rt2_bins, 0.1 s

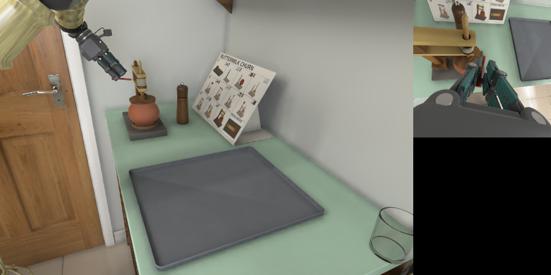R 707 -36 269, 48 -39 -78, -64 -77 -2, 14. Base. Camera 235 -982 521, 63 62 -46, 71 -70 3

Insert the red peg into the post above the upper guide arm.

0 135 145 132 125 126 139 255 128 128 128
